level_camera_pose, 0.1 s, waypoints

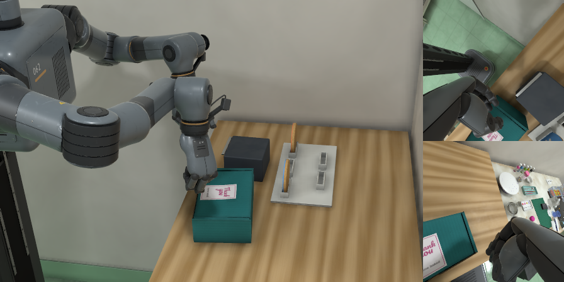R -72 814 1234, -30 89 33, 34 43 -84, 0, tips 23 44 80, 24 48 124, 6 44 75, -13 40 67. L -51 820 1507, 65 66 -38, 66 -73 -15, 22, tips 17 -28 124, 25 -66 125, 6 -66 125, -13 -40 66. Base. Camera 1781, -2 50 87, 100 4 0
R482704558470589533534543416000t500500500i500500500m500500500r500500500 L487705627565566462566427485022t500500500i500500500m500500500r500500500 B500500500

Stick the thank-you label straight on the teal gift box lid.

Ri500499500m500501500 L487704628565566462566427486022t499501500i500500499
